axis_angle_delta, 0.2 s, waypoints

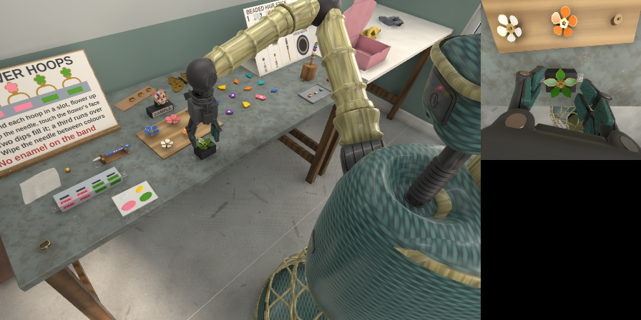R 572 -283 73, 0 -1 -100, -83 -56 0, 66. Base. Camera 391 396 706, 5 -69 -72, -99 -15 7

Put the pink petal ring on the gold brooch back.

position: 2.3 -1.7 1.0; rotation: -0.14 0.99 -0.01 0.5
base: 0.0 0.0 0.1
